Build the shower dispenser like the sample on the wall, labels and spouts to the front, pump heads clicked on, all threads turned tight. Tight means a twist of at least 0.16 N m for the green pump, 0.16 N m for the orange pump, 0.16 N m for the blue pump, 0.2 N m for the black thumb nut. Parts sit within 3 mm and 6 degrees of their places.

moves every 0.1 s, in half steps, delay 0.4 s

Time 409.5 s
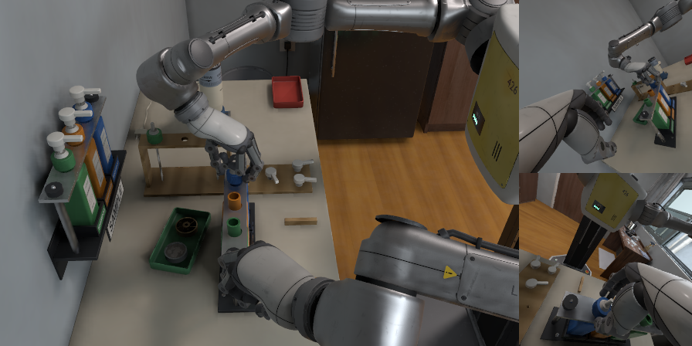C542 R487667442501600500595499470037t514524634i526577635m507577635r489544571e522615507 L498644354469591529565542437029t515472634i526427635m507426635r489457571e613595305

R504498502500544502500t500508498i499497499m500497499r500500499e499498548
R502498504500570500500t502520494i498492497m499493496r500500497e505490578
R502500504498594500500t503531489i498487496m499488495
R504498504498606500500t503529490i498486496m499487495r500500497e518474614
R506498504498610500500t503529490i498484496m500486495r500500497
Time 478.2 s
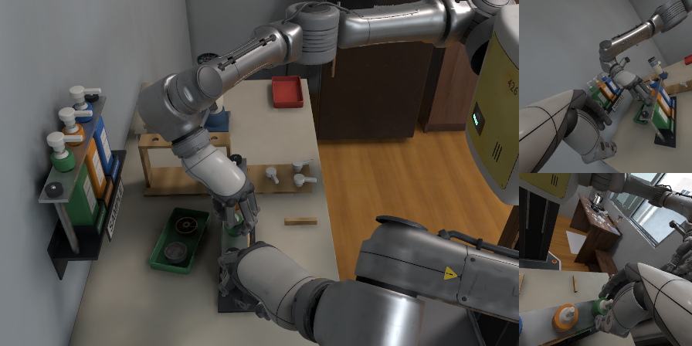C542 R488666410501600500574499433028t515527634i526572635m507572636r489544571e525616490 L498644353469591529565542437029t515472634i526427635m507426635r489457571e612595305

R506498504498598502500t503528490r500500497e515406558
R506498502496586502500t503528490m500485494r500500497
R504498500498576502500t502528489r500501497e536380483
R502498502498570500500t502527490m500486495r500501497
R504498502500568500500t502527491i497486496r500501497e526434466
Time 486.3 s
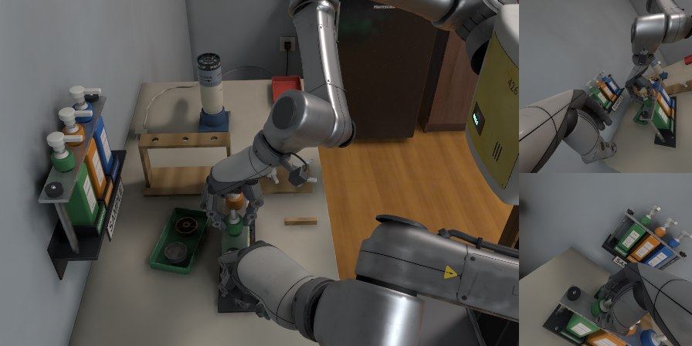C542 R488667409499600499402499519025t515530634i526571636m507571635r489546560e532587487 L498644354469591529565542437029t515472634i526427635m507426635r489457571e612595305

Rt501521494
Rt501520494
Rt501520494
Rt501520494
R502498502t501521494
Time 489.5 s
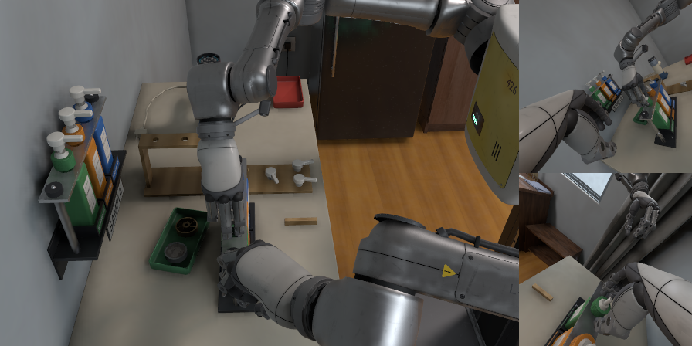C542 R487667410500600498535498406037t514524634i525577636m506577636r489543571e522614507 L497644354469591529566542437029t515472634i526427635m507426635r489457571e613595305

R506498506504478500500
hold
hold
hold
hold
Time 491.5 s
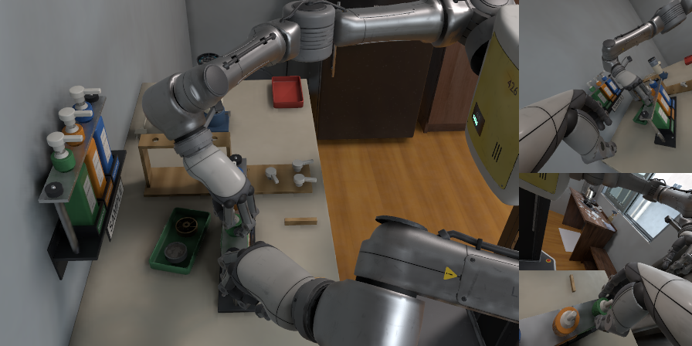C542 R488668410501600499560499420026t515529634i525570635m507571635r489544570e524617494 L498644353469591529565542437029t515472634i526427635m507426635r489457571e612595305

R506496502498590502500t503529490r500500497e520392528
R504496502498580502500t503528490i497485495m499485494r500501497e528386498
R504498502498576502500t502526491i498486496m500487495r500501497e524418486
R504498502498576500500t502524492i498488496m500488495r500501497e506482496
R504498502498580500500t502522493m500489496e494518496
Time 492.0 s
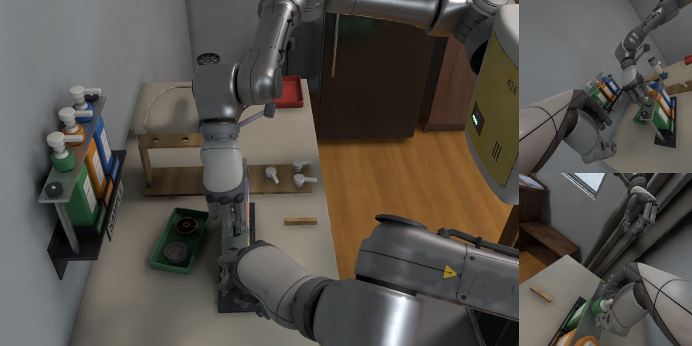C542 R488668410500600499488499401024t515530634i526570635m506571635r489543565e524600515 L498644354469591529565542437029t515472634i526427635m507426635r489457571e613595305

R502498502498588502500t502521494i498489497r500501498
R502498502500596502500t501520494
R502498500502602502500t501520494r500502499
R502498500502604502500t501519494m499489496e511492404
R502498500502604502500t501519494i498490497
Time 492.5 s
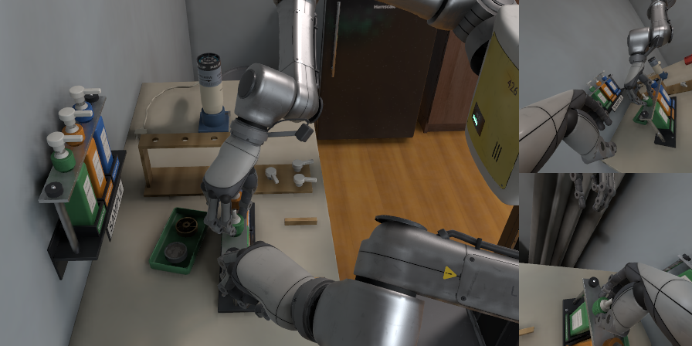C542 R489668410499600499426499432024t515530634i526570635m507571635r489545561e526593512 L497644354469591529565542437029t515472634i526427635m507426635r489457571e612595305

R502498502502604502500t501519494m500490496e524498390
R502498502502594502500t502521494i498489497m500489496
R502496502502576502500t502523492i498488496m500488495
R504496502502550500500t502525492i497487496m499487495
Rt502525492
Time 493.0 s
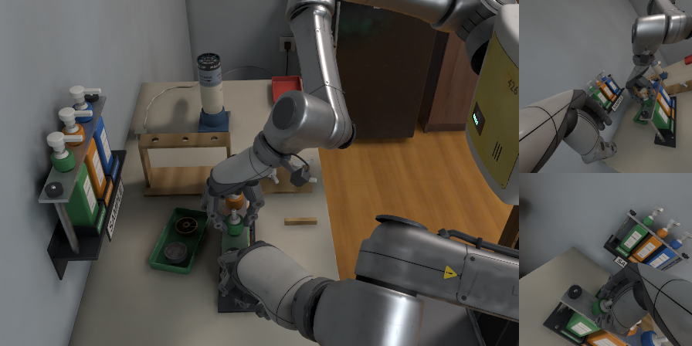C542 R488668410499600500401499516024t515530634i526570635m507571635r489547560e529591491 L498644354469591529565542437029t515472634i526427635m507426635r489457571e612595305

Rt502526492
Rt502525492
Rt502523492i498488496m500488495
R502498502500496500500t501511497i499494498m500494498
R502496502500488500500t500499500i500499500m500499500
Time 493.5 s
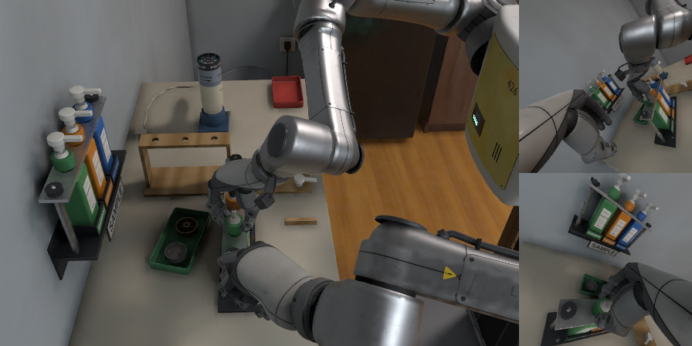C542 R488668409499600501414498552024t515530634i525570635m506571635r489547560e532593480 L497644354469591529565542437029t515472634i526427635m507426635r489457571e612595305

R502496504500470500500i500501500m500501500e494492522
R502498504500450500500i500501500
R502498504500428500500t500501500i500501500m500501500
R502498504498410500500t500499500i500501500m500502500e479500586
R502498504498398500500t499496500i500505500m500505500r500499501
R502498504498394500500t499495500i500506500r500498505
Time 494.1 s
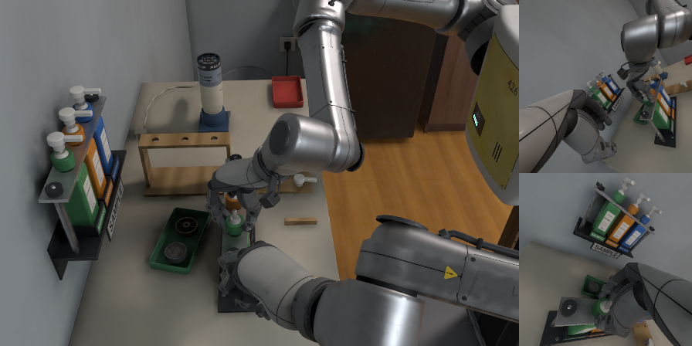C542 R488668409499600502408498539028t515527634i526572636m506572636r489547560e531591485 L498644353469591529565542437029t515472634i526427635m507426635r489457571e612595305

R502498504498396500500t500498500i500504500r500497507e487518586
R502498504498396498500i500501500r500498507
R502498502498402498500i500499500r500499505
R500496502496414500500r500500504e504488516
R500496502498422500500
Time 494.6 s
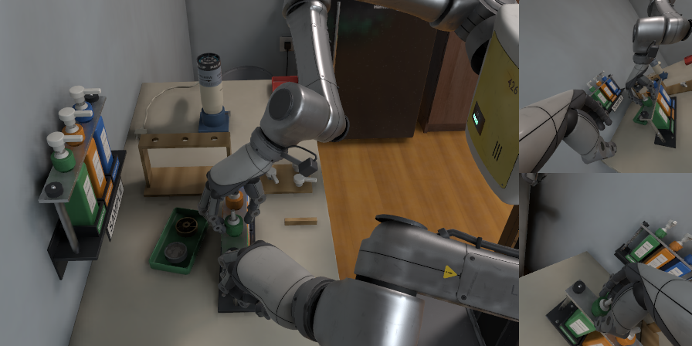C542 R488668410498600501409498458037t514524634i526578636m506577636r489545564e526593508 L498644354469591529565542437029t515472634i526427635m507426635r489457571e612595305

R500494500498424500500e484558508
R502496500498422498500e470626512
R500500506498418498500e472636490
R500500506500408498500
R502498502500400500500
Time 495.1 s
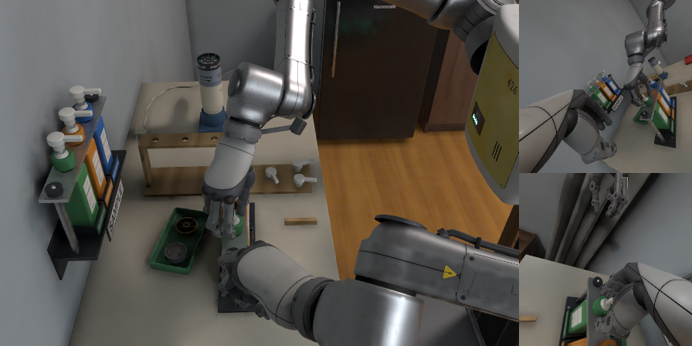C542 R488668410498600500467499406037t514524634i526577636m506577636r489544571e526595515 L498644353469591529565542437029t515472634i526427635m507426635r489457571e612595305

R506498498500396500500
R504498500502402500500e524510356
R504500502502426498500
R504496504502452500500
R506498506502478500500
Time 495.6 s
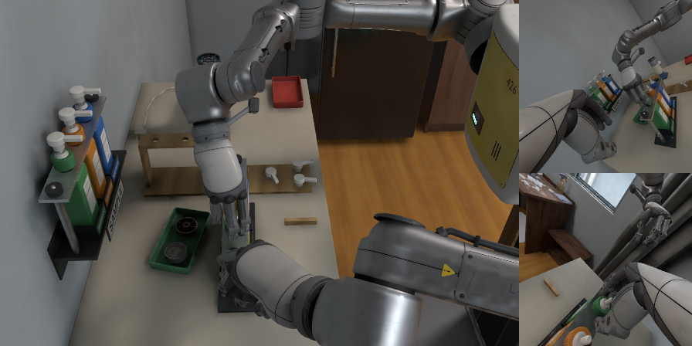C542 R488668410500600498544498410037t514524634i526577636m506577636r489544571e522619502 L497644354469591529566542437029t515472634i526427635m507426635r489457571e613595305

hold
hold
hold
R502498502504502502500t500502500i500496500m500497500
R502498502504504502500t501505500i500494500m500495500
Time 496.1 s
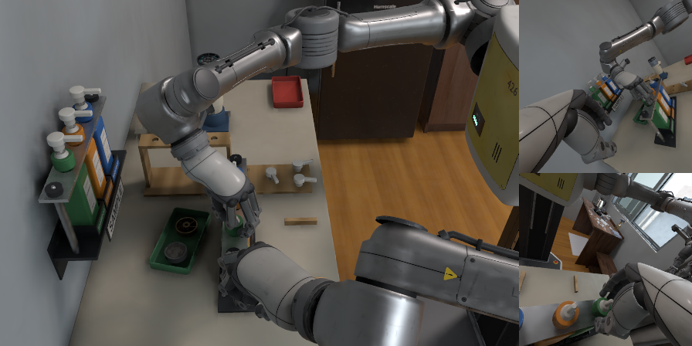C542 R488668410502600497580497441037t514524634i526577636m506577636r489544571e526618484 L498644354469591529565542437029t515472634i526427635m507426635r489457571e612595305

R502498502502508500500i500494500m501495500
R502498504500516500500t501504500i500495500m501495500
R504498504500532500500t500504499i499496499m500497499e485496546
R504498504500552502500t501516495i499491497m499492496r500500498
R504498504500574502500t503528491i498487495m499487494r500500497
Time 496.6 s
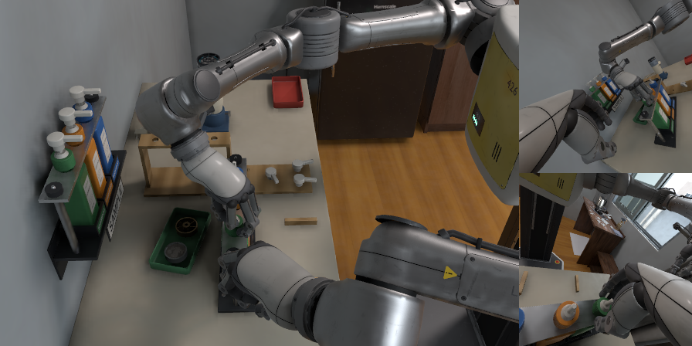C542 R488668409501600500579499439030t515527634i526573636m506573636r489544571e526618483 L498644353469591529565542437029t515472634i526427635m507426635r489457571e613595305

R504498504498592500500t503530489i498485495m499487494r500500497
R504498504498602500500t503530489m500487495r500500497e497450596
R504498502498602500500t503529489i497485495r500500497e511412570
R506498502496592502500t503529490r500500497e520392532
R506498502496580502500t503529490m499486495r500501497
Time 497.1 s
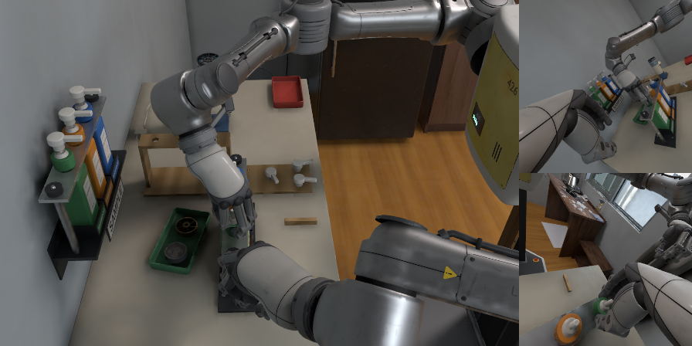C542 R488668410500600501546501411025t515529634i526570635m506571635r489544569e522615505 L497644354469591529565542437029t515472634i526427635m507426635r489457571e612595305

R506498504498574500500t503528490r500501497e522424490
R504498502500574500500t502528490m499487495r500501497e504484494
R504498502500578502500t502527491i498485496r500501497
R502500502500586502500t502527491i498486496m500488495
R502498502500594502500t502526491r500501499
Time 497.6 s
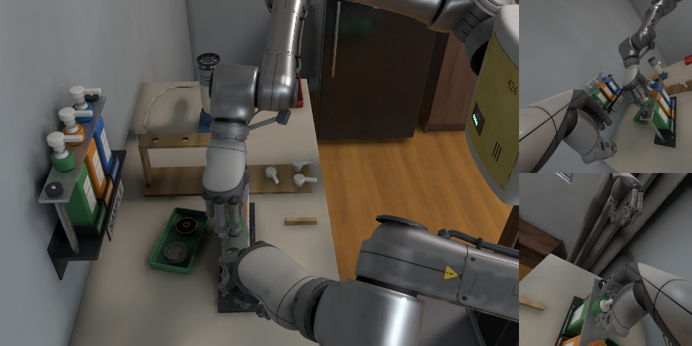C542 R488668410500600499467500406024t515530634i526570635m506571635r489544564e527591513 L498644353469591529565542437029t515472634i526427635m507426635r489457571e612595305

R502498500500600502500t502525492
R504498500500602502500t502524492m500489496e511492410
R504498500502604500500t502523492i498487496
R502498502502604500500t501523493
R504498500502592502500t501522493e521510400
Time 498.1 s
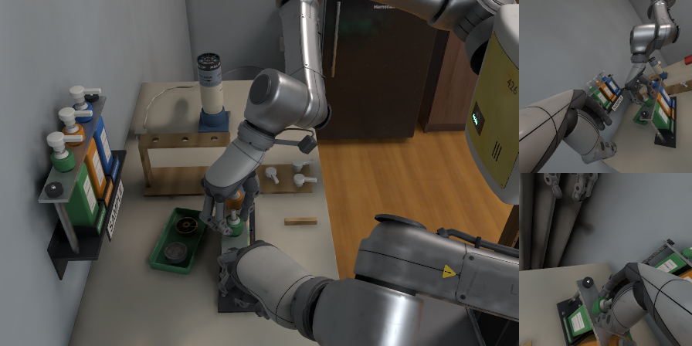C542 R488668410500600499411500454024t515530634i526571635m506571635r489546561e527592506 L498644354469591529565542437029t515472634i526427635m507426635r489457571e612595305

R504498502504574502500t501522493m500490496
R504498502504550500500t501522493i498488496
R504498502t501522493
R504498502500506500500t501523493i497487496m500489496
R504498504500500500500t502524492
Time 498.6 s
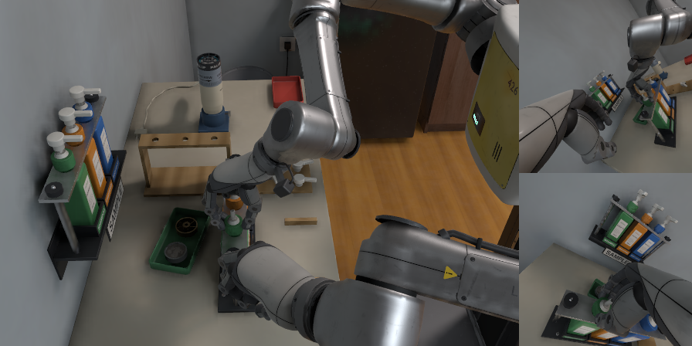C542 R488668409499600499408499538024t515530634i526570635m506571635r489546561e531592484 L498644353469591529565542437029t515472634i526427635m507426635r489457571e612595305

Rt502525492
R502498502t502524492
R502498502500496500500t501511497i499494498m500495498
R502498502500488500500t500499500i501500500m500499500
R502498502500470500500i500501500m500501500e494496522
